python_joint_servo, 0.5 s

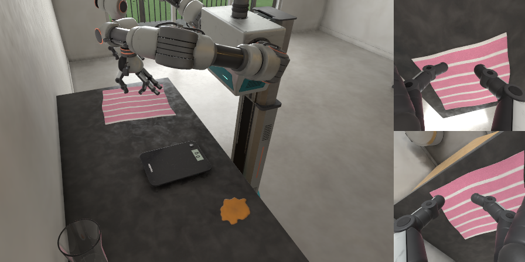R joints -48 117 49 110 -74 83 67, 459 -347 159, 0 0 -100, -88 47 0, 39, tips 0 -32 145, 23 100 131, 0 25 146, -23 100 131. L joints 110 12 -105 88 -70 81 44, 487 -14 155, 0 0 -100, 88 -47 0, 39, tips 0 32 144, 23 -99 132, 0 -25 146, -23 -99 132. Torso joints 716. Base. Camera 661 973 699, -33 -72 -60, -92 40 3
right.servo_j([-0.834, 2.043, 0.863, 1.916, -1.290, 1.441, 1.174])
right.gripper.move(0.039)
right.move_thumb(0.000, -0.032, 0.145)
right.move_index(0.023, 0.100, 0.131)
right.move_middle(0.000, 0.025, 0.146)
right.move_ring(-0.023, 0.100, 0.131)
left.servo_j([1.918, 0.205, -1.831, 1.542, -1.221, 1.410, 0.772])
left.gripper.move(0.039)
left.move_thumb(0.000, 0.032, 0.144)
left.move_index(0.023, -0.099, 0.132)
left.move_middle(0.000, -0.025, 0.146)
left.move_ring(-0.023, -0.099, 0.132)
torso.move(0.716)
base.move(0.000, 0.000, 0.000)

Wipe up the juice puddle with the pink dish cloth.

right.servo_j([-0.863, 1.975, 0.838, 2.013, -1.362, 1.406, 0.906])
right.gripper.move(0.047)
right.move_thumb(0.000, -0.033, 0.145)
right.move_index(0.023, 0.103, 0.129)
right.move_middle(0.000, 0.032, 0.147)
right.move_ring(-0.023, 0.103, 0.129)
left.servo_j([1.898, 0.064, -1.867, 1.514, -1.215, 1.335, 1.180])
left.gripper.move(0.047)
left.move_thumb(0.000, 0.033, 0.145)
left.move_index(0.023, -0.102, 0.129)
left.move_middle(0.000, -0.031, 0.147)
left.move_ring(-0.023, -0.104, 0.127)
